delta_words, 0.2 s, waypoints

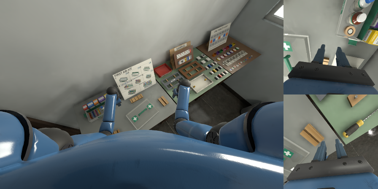R 326 817 408, 0 100 2, 100 0 7, 32. L -221 824 343, -1 100 0, -58 -1 82, 38. Base. Camera 938, 0 88 47, 100 0 0

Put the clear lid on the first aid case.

L right 62 up 3 near 18 ccw 1 tipright 1 B500500500
